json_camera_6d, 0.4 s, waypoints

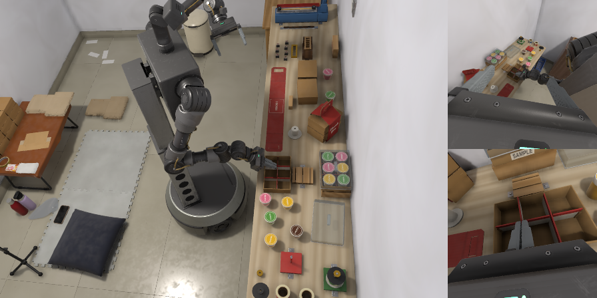R 246 82 1859, 86 36 37, -11 83 -55, 1. L 35 -442 1630, 38 92 -9, -92 38 2, 110. Camera 2461, -13 -57 -81
{"right": {"position": [0.246, 0.082, 1.859], "rotation": [0.506, -0.433, -0.746, -0.111, 0.825, -0.554], "gripper": 0.001}, "left": {"position": [0.035, -0.442, 1.630], "rotation": [-0.054, -0.075, -0.996, -0.924, 0.383, 0.021], "gripper": 0.110}}

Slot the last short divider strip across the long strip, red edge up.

{"right": {"position": [0.247, 0.088, 1.867], "rotation": [0.510, -0.432, -0.744, -0.111, 0.825, -0.554], "gripper": 0.000}, "left": {"position": [0.035, -0.443, 1.631], "rotation": [-0.053, -0.075, -0.996, -0.924, 0.383, 0.021], "gripper": 0.110}}
